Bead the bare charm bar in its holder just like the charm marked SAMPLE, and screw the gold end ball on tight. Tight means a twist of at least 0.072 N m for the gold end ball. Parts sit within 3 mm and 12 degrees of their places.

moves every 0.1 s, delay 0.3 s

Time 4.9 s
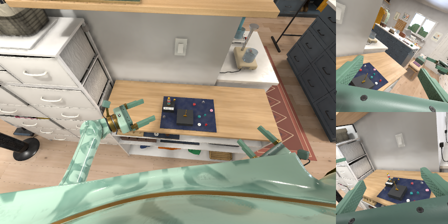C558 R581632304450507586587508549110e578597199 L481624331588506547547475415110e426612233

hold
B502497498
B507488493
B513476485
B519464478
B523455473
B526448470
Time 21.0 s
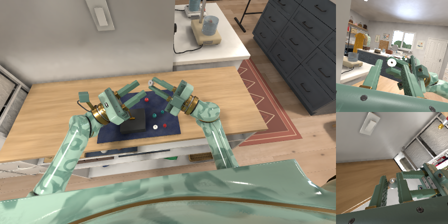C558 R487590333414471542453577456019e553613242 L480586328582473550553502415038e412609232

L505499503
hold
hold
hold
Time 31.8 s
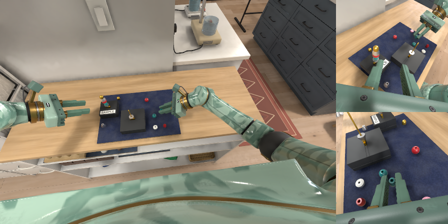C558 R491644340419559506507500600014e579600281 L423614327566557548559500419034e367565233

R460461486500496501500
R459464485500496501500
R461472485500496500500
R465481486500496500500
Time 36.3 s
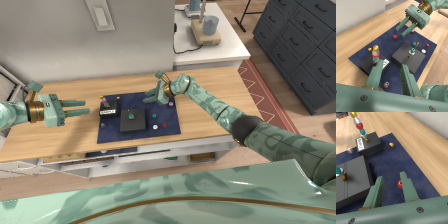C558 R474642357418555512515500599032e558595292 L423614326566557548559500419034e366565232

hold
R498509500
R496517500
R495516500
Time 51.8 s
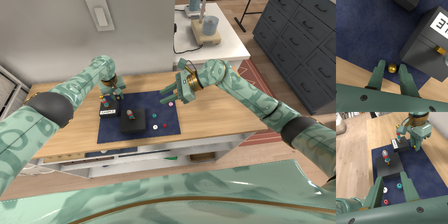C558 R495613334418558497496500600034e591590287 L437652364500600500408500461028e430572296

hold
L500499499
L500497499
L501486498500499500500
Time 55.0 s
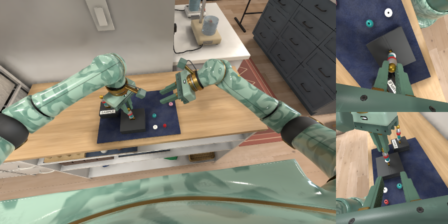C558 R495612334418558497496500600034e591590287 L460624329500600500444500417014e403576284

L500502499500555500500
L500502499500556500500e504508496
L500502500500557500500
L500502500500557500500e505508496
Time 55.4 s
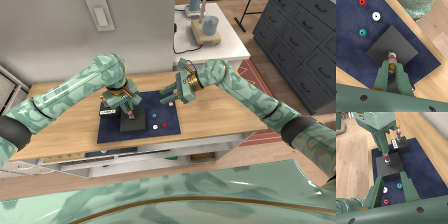C558 R495613334418558497496500600034e591590287 L460624329500600500415500448014e404578283

L500502499500556500500
L500502499500556500500e505508497
L500502500499557500500
L500502500499557500500e506508497
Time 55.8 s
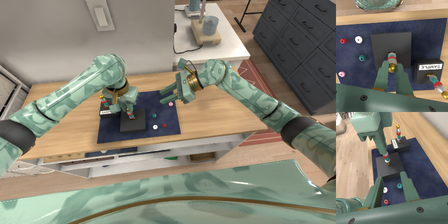C558 R495613334418558497496500600034e591590287 L460624329500600500404500528014e405581282

L500502499500557500500
L501502499500556500500
L501502499500556500500e506508496
L500502499500556500500
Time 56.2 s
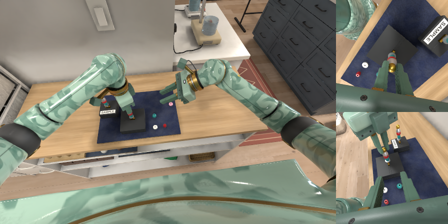C558 R495613334418558497496500600034e591590287 L460624329500600500457500590014e407583281

L500502499500557500500e507508495
L500502499499557500500
L500502499499557500500e508508496
L500502499500557500500
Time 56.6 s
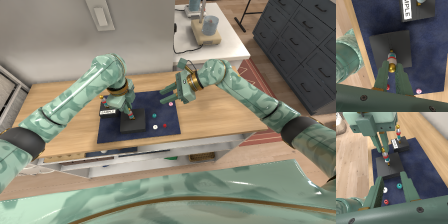C558 R495613334418558497496500600034e591590287 L460624329500600501538499593014e409586280

L500502499500556500500e501502499
L500502499500556500500
L500502499499556500500
L500502500499556500500
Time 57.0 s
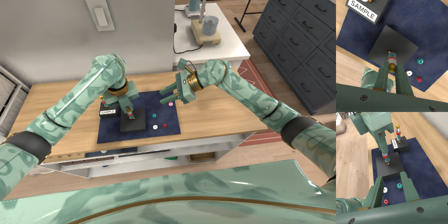C558 R495613334418558497496500600034e591590287 L460624329500600500594500534014e411589278

L500502500500557500500e499500500
L500502499500557500500
L500501499499556500500e504505497
L500501499499556500500
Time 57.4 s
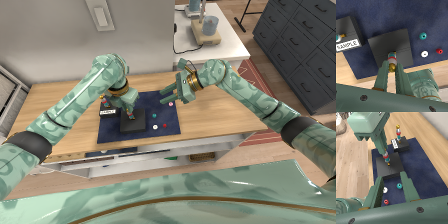C558 R495613334418558497496500600034e591590287 L460624329500600500588500453014e412589278

L500502499499551500500
L500501499499545500500e510510494
L500501499499536499500e523519489
L500501499499520499500
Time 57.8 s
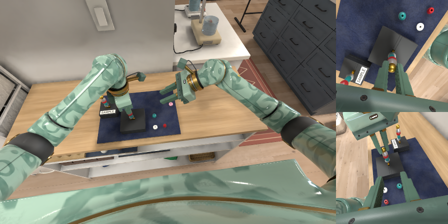C558 R495613334418558497496500600034e591590287 L460624329500600500526500403014e413590278

hold
L500501499500501501500
hold
hold
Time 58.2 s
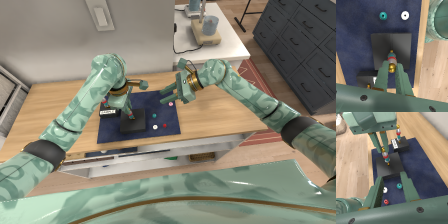C558 R495613334418558497496500600034e591590287 L460624329501600500485500401014e418595275

L500501499500500500510
hold
hold
L500500500
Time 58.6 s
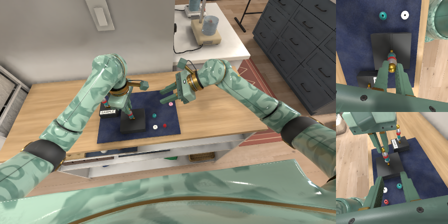C558 R495613334418558497496500600034e591590287 L460624329500600500485500401017e419594275

L500500500500492500500
L500499500500472500500e483486508
L499499500500454500500
L498500500500447500500
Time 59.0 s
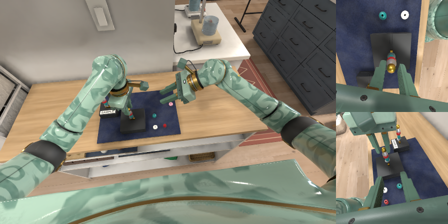C558 R495613334418558497496500600034e591590287 L460625328500600500486500401024e419595274

L500500500500447500500
L500499500501447500500
L500499500501446500500e494495503
L500499500500447500500
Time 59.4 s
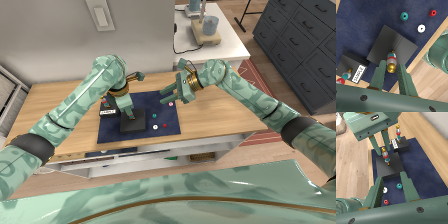C558 R495613334418558497496500600034e591590287 L460625328500600500549500413024e413590277

L500500499500447500500
L500500500500446500500e496495502
L500499500500447500500
L500499499500447500500
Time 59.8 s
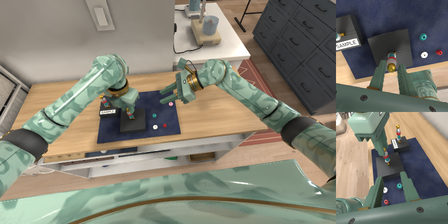C558 R495612334418558497496500600034e591590287 L460625328500600500597500475024e410587279

L500500499500447500500e496495502
L500499500500446500500
L500499500500447500500
L500500500500447500500e497495502
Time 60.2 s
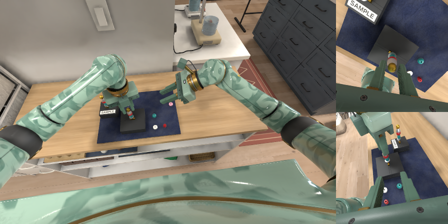C558 R495613334418558497496500600034e591590287 L460625328500600500586500552024e408584280

L500500500500447500500
L500500499500447500500
L500499499500446501500e497495503
L500499500500446500500
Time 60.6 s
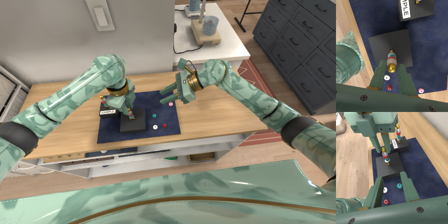C558 R495613334418558497496500600034e591590287 L460625329500600500523500597024e406582281

L500499500500447500500
L500499500500447500500
L500499500500447500500e498496502
L500500499500447500500
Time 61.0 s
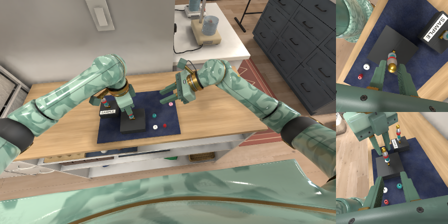C558 R495613334418558497496500600034e591590287 L460625329500600500446500584024e405580282

L500500499500447500500
L500499500501447500500
L500499500500447500500e498496501
L500500500500446500500
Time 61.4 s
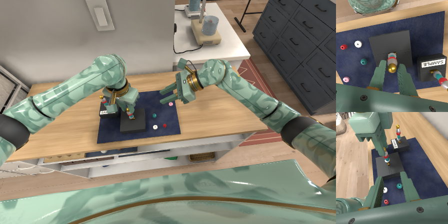C558 R495613334418558497496500600034e591590287 L460625328500600500402500520024e403577284

L500500499500454500500
L500499499500476500500
L500499499500493500500
L500500500
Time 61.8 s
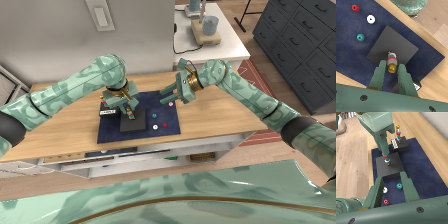C558 R495613334418558497496500600034e591590287 L460625329500600500416500445024e403575285

hold
L500499500500501500475
L500499500
hold
hold
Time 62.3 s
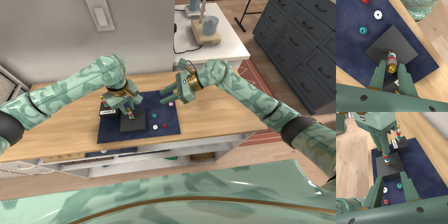C558 R495613334418558497496500600034e591590287 L460625328500600500425500434024e402574285

L500500499500508500500
L500500499500529500500
L500500500500546500500e502508497
L500500500500553500500
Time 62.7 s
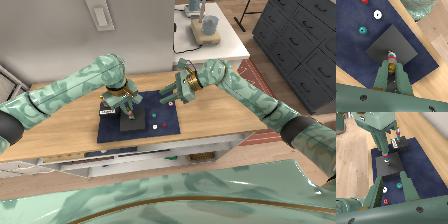C558 R495613334418558497496500600034e591590287 L460625329500600500424500435014e402574285

L501500499500554500500
L501500499500555500500e503506497
L500500499500554500500
L500500499499554500500e504507496
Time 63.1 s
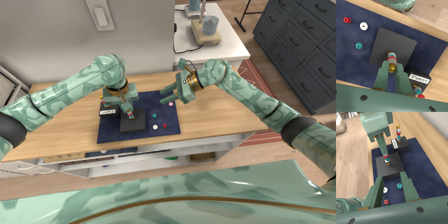C558 R495612334418558497496500600034e591590287 L460625329500600500401500487014e403576284

L500500500499555500500
L500500500499554500500
L500500499500554500500
L500500499500555500500e504508496
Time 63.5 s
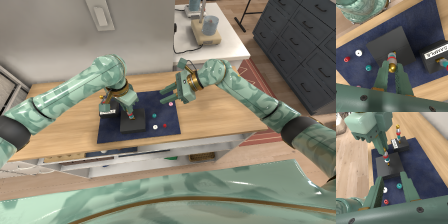C558 R495613334418558497496500600034e591590287 L460625328500600500423500564014e404578283

L500500499500554500500
L500500499499554500500
L500500499499555500500e504506498
L500500499499554500500
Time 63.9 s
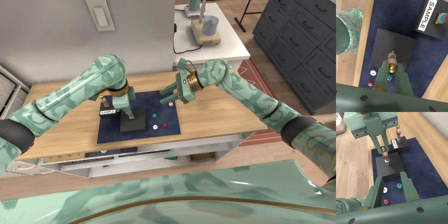C558 R495613334418558497496500600034e591590287 L460625329500600500493500600014e405581282

L500500499500554500500
L500499500500554500500e505507497
L500499500500554500500
L501500499500555500500
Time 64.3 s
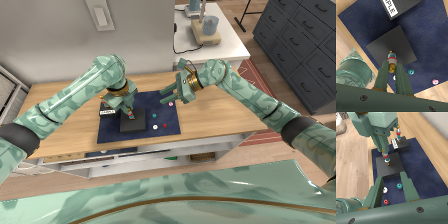C558 R495613334418558497496500600034e591590287 L460625328500600500568500574014e407583281

L500500499500555500500e506506496
L500499499499554500500
L500499499499554500500
L500500500500554499500e506508496
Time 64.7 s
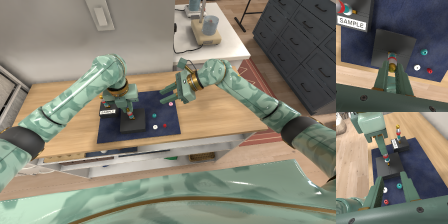C558 R495612334418558497496500600034e591590287 L460625328500600500600500501014e409585280

L500500500500554499500
L501499499500554500500e507507497
L501499499499549500500
L500500499499536500500
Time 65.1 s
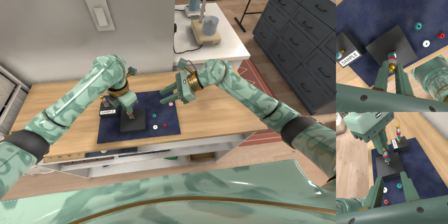C558 R495613334418558497496500600034e591590287 L460625329500600500570500428014e411588278

L500500499500526500500
L500499499500521500500e510508495
L501499499499520500500e532522487
L501499499499516500500e533522487
